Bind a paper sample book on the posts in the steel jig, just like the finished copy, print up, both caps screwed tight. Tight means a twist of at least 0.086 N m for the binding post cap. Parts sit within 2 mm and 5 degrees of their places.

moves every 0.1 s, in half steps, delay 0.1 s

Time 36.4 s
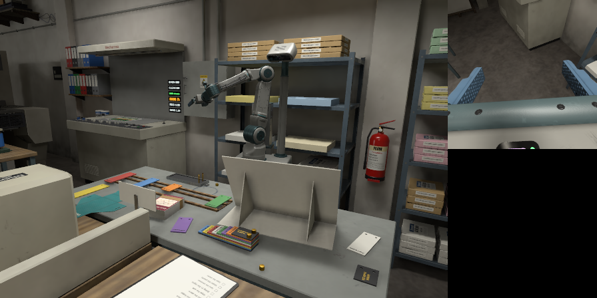C513 R456538742450540577583497555110e566488721

hold
R500494500
R500482500e500482500
R500466500e500464500
R500452500e500454500
R500446500e502456501
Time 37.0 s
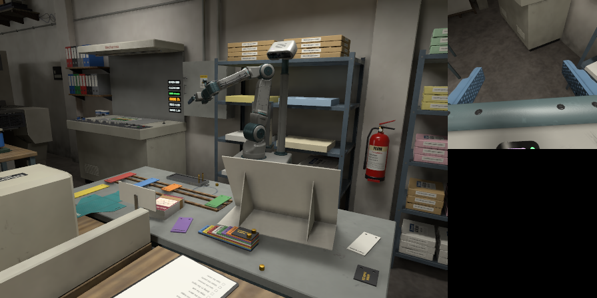C513 R456533742450540577583497555110e566485721

R500446500e502456501
R500454500e500456500
R500458500e498456501
R500458500e498456501
R500464500e498456499
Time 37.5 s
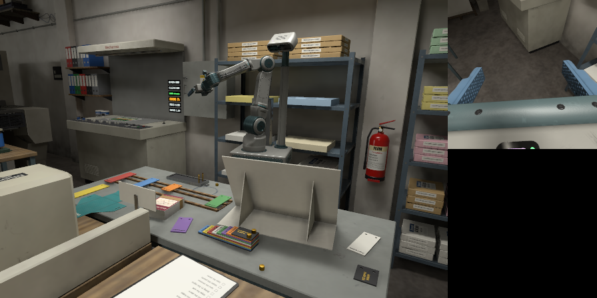C513 R456521742450540577583497555110e567474721

R500480500e497464497
hold
hold
R500498500
hold
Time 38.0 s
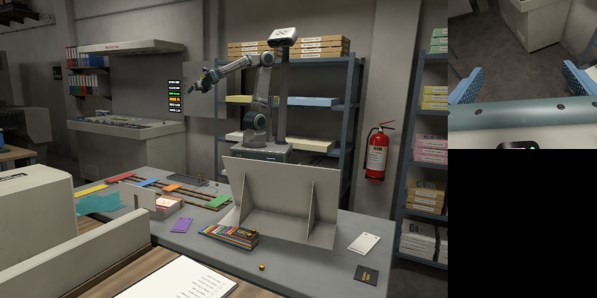C513 R456517742450540577583497555110e566467721

hold
R493504492500496500500
R484510480500492500500
R465524460500482500500
R449540438498472499500
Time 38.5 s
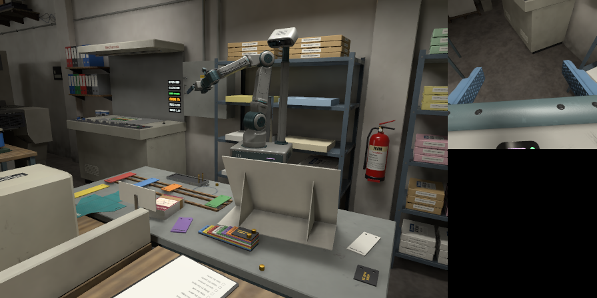C513 R454518740447540575581497559110e565467720

R438556424498466499500
R434564417497464497500
R433570413494462495500
R433572411494460495492
R435572413494460493500
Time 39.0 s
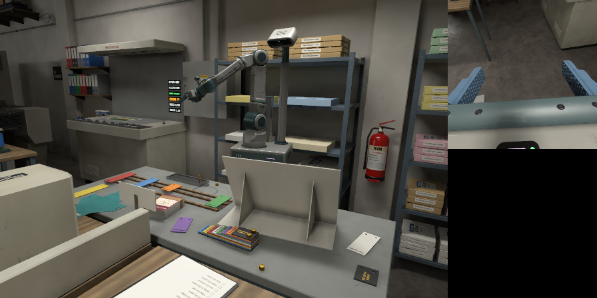C513 R438534719429544554560497580109e554465713

R437574412493460490493
R438574410492458488500
R440574409494458487493
R443574410494458485500
R444574408495456483495
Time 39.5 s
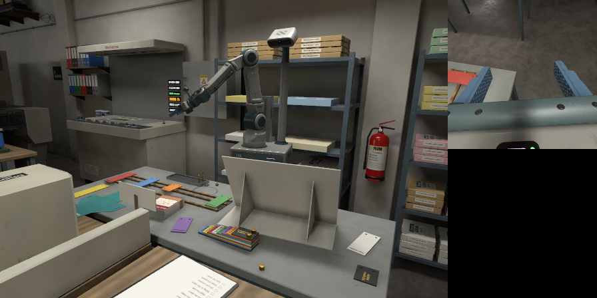C513 R423553696419553525528497596087e538465700

R446574407495456483500
R450576408497454484500
R455578409499454484500
R457578408500452485500
R460578405501452489500e393542554
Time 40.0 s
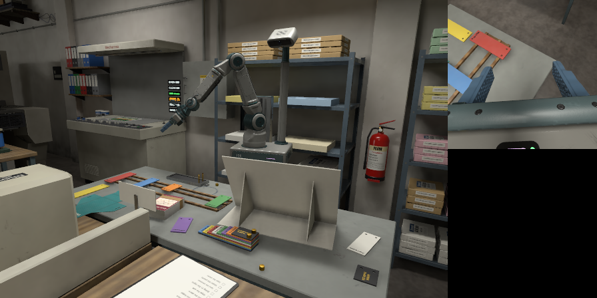C513 R410573673425566493489498599082e518471691

R462578405500450492500e386554575
R468576405497448497500e383568586
R472576404497446503500e382588597
R478576404494444508500e380612610
R481574406491444511500e385640619
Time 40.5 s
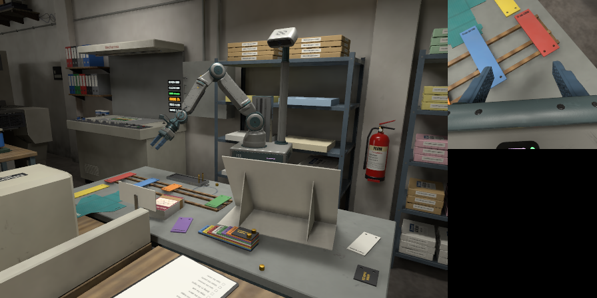C513 R403594648438569462446499584082e490486707

R485570413487448512500e396662616
R489568420483452513500e413676600
R494556437485462513500e438658574
R497542459488474510500
R500522477492484507500
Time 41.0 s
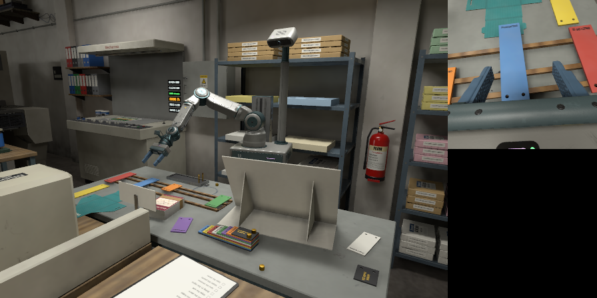C513 R401611628454558433418500557082e466524730

R500508492
hold
R500500500
hold
hold
R504514499500500500497
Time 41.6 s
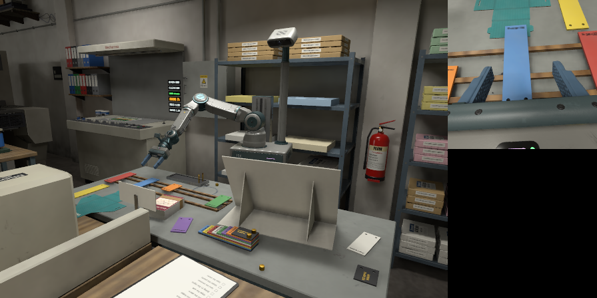C513 R401613626456555429415500553082e463533733

R510530497499502498495e493532506
R515554494e489560512
R516566489500502500494e487580514
R511566486e488584508
R505554488e493568504
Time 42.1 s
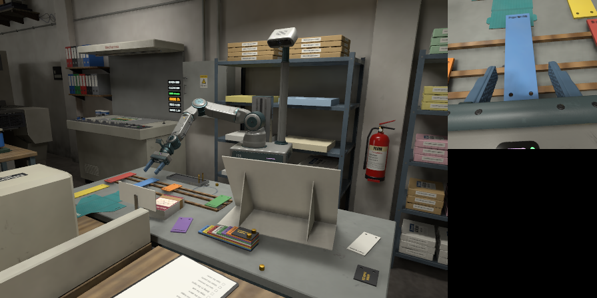C513 R403622625456555429415500553071e461544735

R500532492e496546501
R499516496e498526501
Re501508504
R500504500502500499497
R500500500502500499497
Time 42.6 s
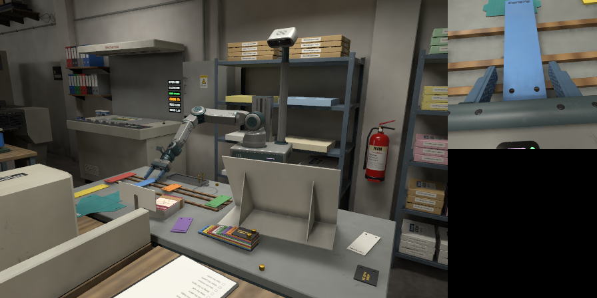C513 R404630623455555430416500554071e460555735

R500498500500500500476
hold
hold
hold
hold
hold
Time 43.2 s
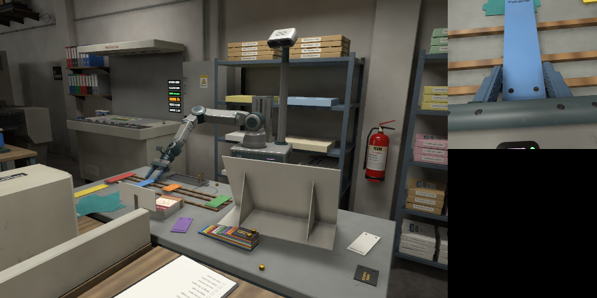C513 R404630623455556430416500554056e460554735

R505486496500502500500e502502508
R514470492500508500500
R534454482500520500500
R556448471500532500500
R578454459500544500500
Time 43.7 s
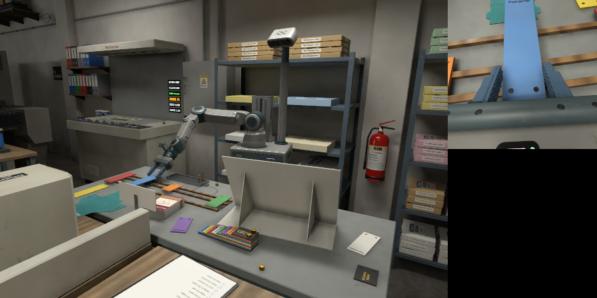C513 R408624621449556435421500562056e461554736

R590462453498552501500
R598470449499556502500e473536400
R600474450499558502500e474532368
R604476449500558500500e481514341
R604478451500558500500e496472316
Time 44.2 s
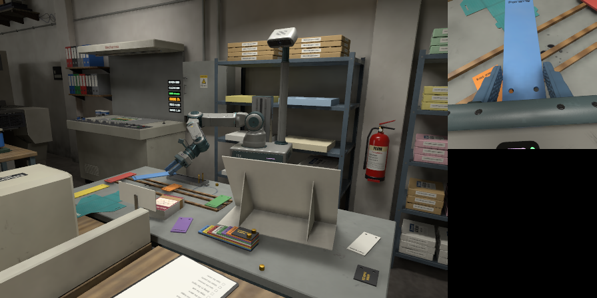C513 R432615610425556464457500590056e456560718

R606480450501558502500e518434297
R604480451501558502500e543420296
R603488453500556500500e560438314
R596494458500552500500e570454340
R572504469500538500500e560474385
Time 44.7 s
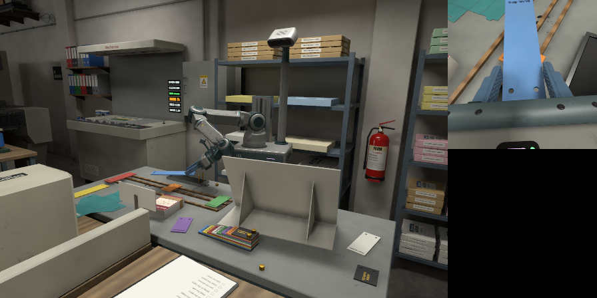C513 R458612599417556505506500600056e463548671

R546506478500524500500e543486427
R521506492500512500500e522492467
Re509496487
hold
hold
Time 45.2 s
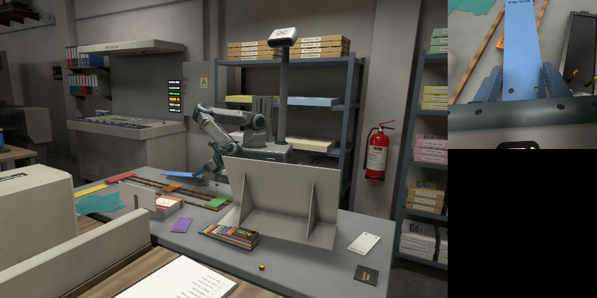C513 R467613595419556518521499598056e472544653

R500494513500504500500e504478501
R501488531500510500500e507460504
R500488565498522501500e509444510
R500496594500532500500e511434516
R500510608500538500500e516434512
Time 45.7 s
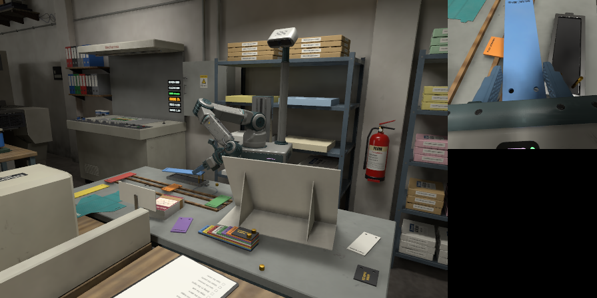C513 R467611604421556526532500595056e473537655

R503522603500536500500e519444507
R504526578500528500500e516462499
R501522548502518499500e516476491
R500514521e512488490
R500506506
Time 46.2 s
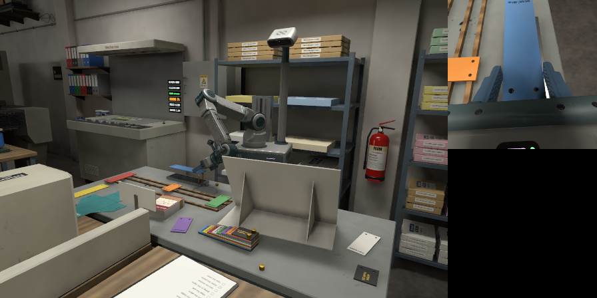C513 R467616624430555544553500585056e477524656

hold
hold
R500502500e503496497
R498504501e508492493
R498510501e511494488
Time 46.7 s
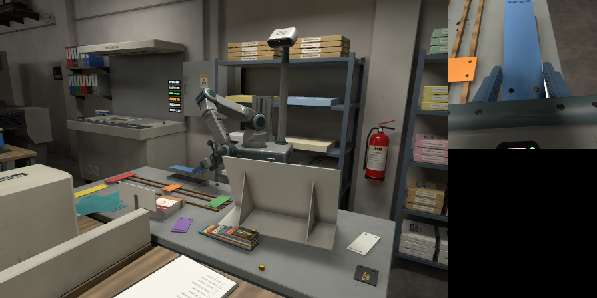C513 R467617624430556544553500585056e478524655

R498518501e509500487
R498528501
R498536501
R500542500
R500540500
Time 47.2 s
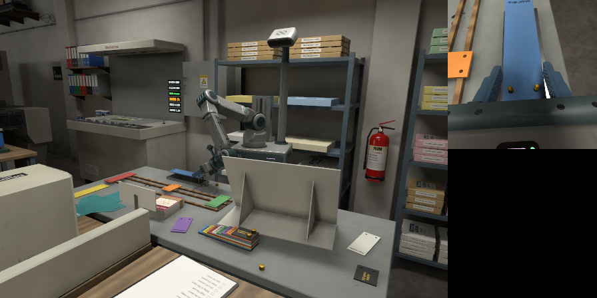C513 R466624624430556544553500585056e480525652

R502530499
R500518500498500501511
hold
hold
hold
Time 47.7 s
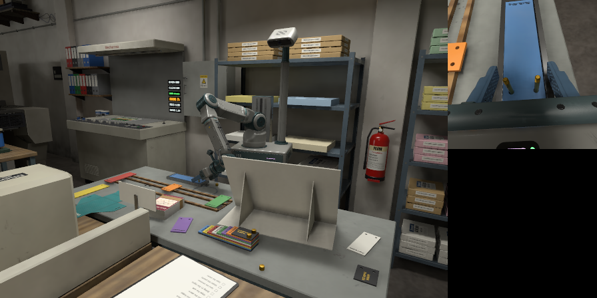C513 R466629624430556544553500585067e479530650

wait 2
R500482500
R498462499500498500500e502474514
R485438492500490500500e503452526
R466428483500478500503e506440536
R441434467500464500500e504438543
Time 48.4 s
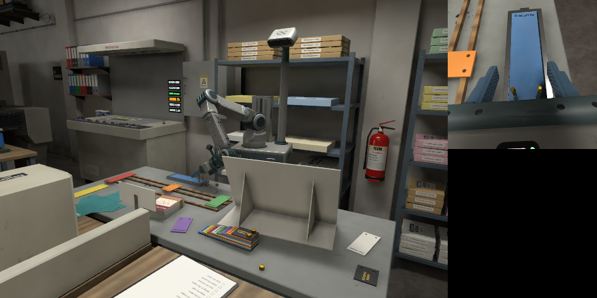C513 R464620623428556541549500587067e480525652

R425456457502452499508e498452544
R413472450500444500500e491464548
R410484449500440500505e488472551
R412488447500438500500e483478557
R413490446500438500500
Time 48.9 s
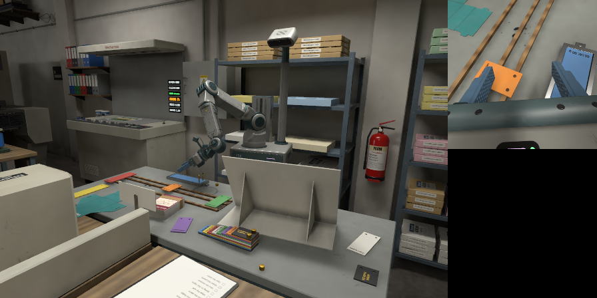C513 R444611611417556505506500600080e479513664

R413490446499438498500
R414492448499438498500
R416494447499438498500e472508560
R418496449500440500500e467522559
R423502451500442500500
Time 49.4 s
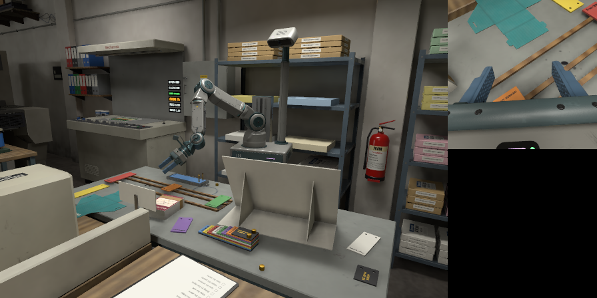C513 R422609597427557462454500589080e474511678

R431510456499446498500
R449516469499458498500e464552540
R465518481500472500500e468552534
Re480534523
R494504495
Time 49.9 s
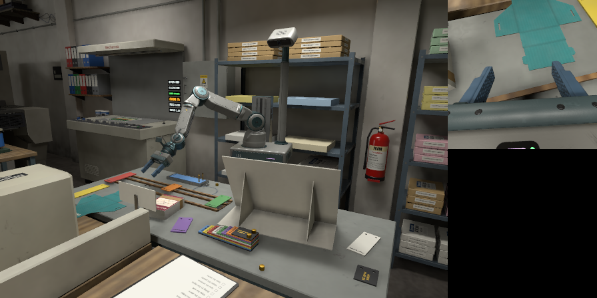C513 R409612589445557439425499567080e465521688

hold
hold
B500500501
B500500509
B500500524
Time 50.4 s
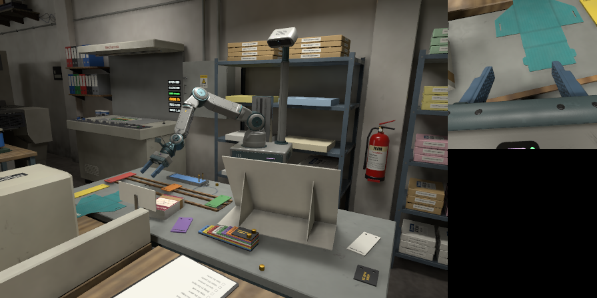C513 R409612588445557439425500566080e464523689

B500500544
R503500497500498500500 B500500559
R505500496 B500500569
B500500572
B500500571
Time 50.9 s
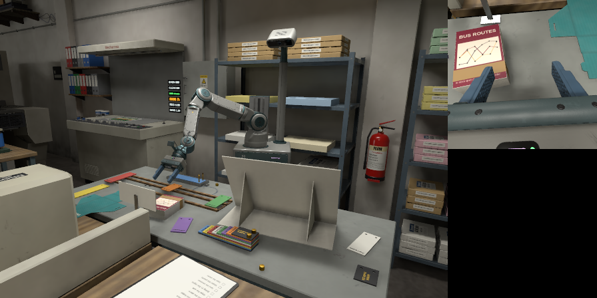C513 R435612564458557429414500551080e470523676

B500500565
B500500554
B500500539
R498500501 B500500520
R496500501 B501500502
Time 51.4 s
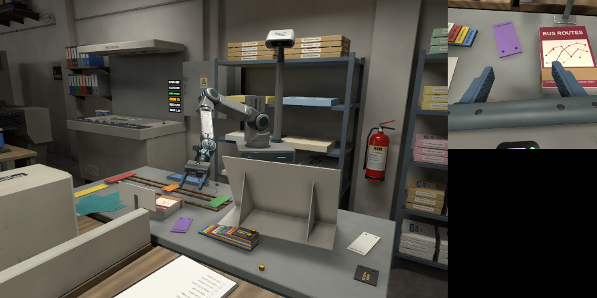C513 R468612543472557423406500534080e481523658

R495500504 B504500486
B509500472
R496500501499502498500 B514499458
B518499447
R496500501 B521499438
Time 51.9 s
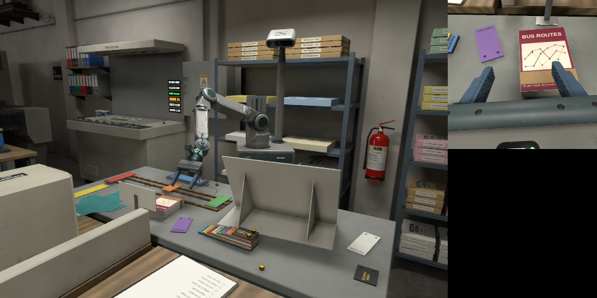C513 R453612547466557425409500542080e478523660

B524498431
B526498424
R498500501 B528498420
B528498420
B528498420
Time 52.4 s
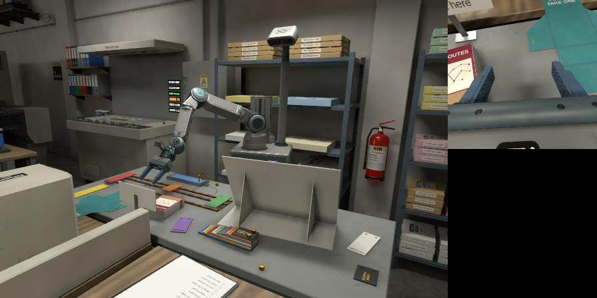C513 R410612567448557437423500564080e464523669

B526498423
B525498430
B522499438
B519499448
R501500498 B514499458
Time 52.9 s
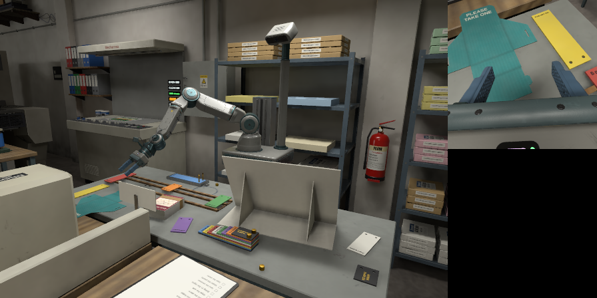C513 R375612596433557452442500581080e452523682

B510499470
B505500484
R503500497
hold
hold
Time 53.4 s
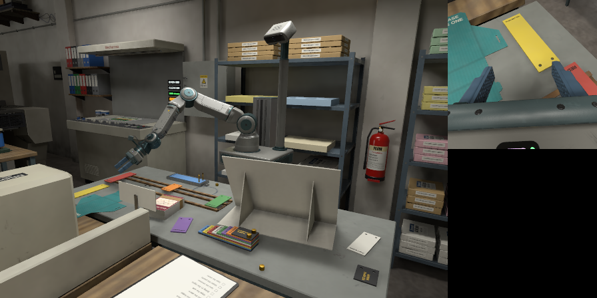C513 R367612606430557457448500585080e449523687

hold
hold
R494496502500496500500
R484494503500490500500e498510513
R464502504500480500500e491534526
R448514507500470500500e484558530
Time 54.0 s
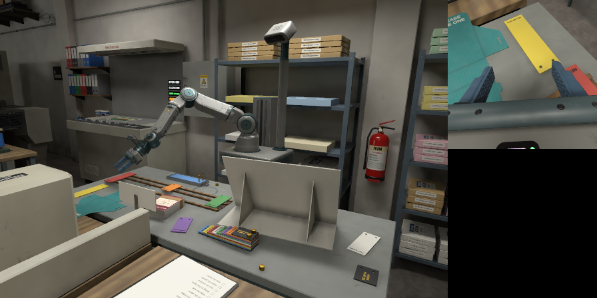C513 R365611606431557455445500584080e449524688

R436532510502462499500e479572514
R432544511502460499500e476578490
R436552508500462500500e477578463
R446556507500468500500e479578448
R464544504498478501500e486562452
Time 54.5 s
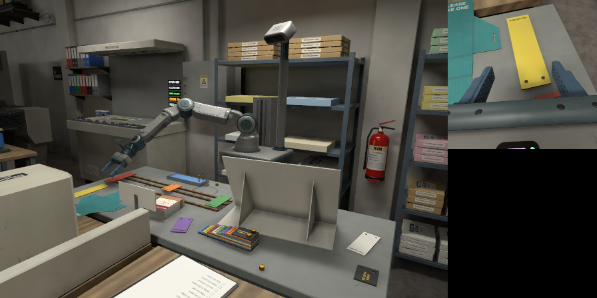C513 R350620608449558437423500563080e444541687

R480530504500486500500e493540462
R492514502
hold
hold
hold
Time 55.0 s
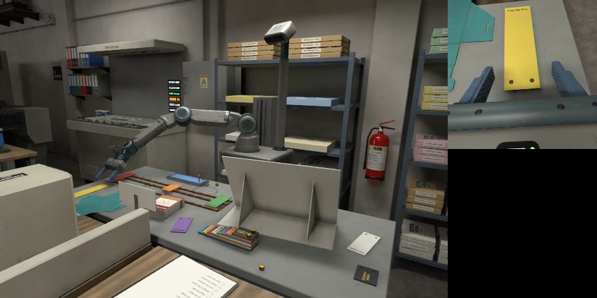C513 R345627609456558431416500554080e442551679

R498506492501500502497
R494516485501500502491
R492526479e497528470
R492530479e497530461
R496522485498498501500e499524469
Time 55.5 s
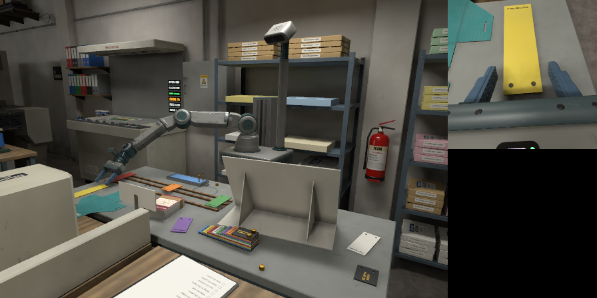C513 R343631606456558431416500554071e442554676

R498514492e500518485
Re499508498
hold
R502502499
R500502500500500500473
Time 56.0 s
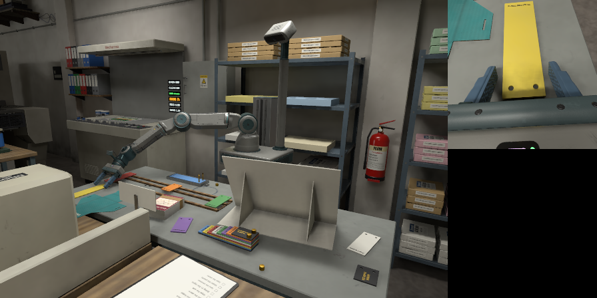C513 R343633604456557430415500553071e441558672

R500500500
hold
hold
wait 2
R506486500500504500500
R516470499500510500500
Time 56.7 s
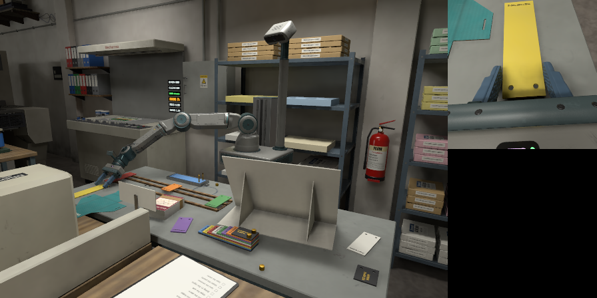C513 R343633604456557430415500553056e441558672

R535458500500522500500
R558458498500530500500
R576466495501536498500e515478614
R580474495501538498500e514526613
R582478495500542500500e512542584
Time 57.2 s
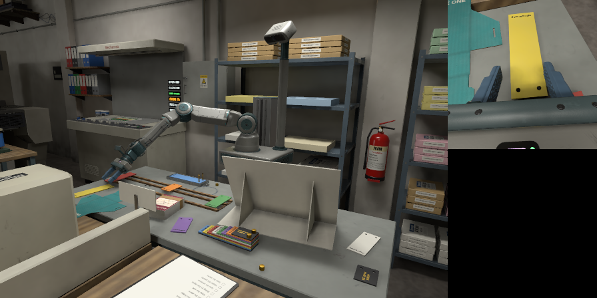C513 R354625604443557441428500569058e443545689

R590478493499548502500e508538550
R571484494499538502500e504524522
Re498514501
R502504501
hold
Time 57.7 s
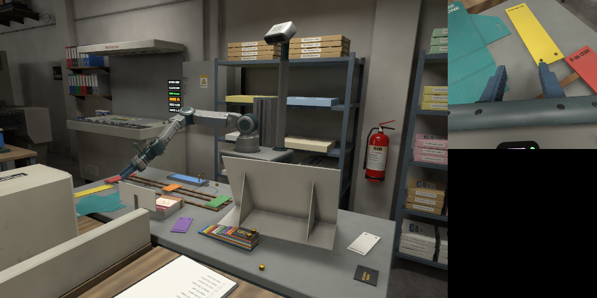C513 R371620603427557461453500588044e445553701

hold
hold
R492496500500496500503
R480492504501488498524
R457498508503476495500
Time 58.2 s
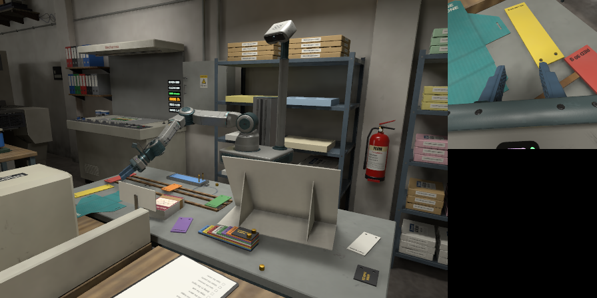C513 R371620603428557461452500588047e445552701

R438508510503466495513
R436518508503466495500
R442524509503468495500
R450522508501472498500
R460516505502480499500
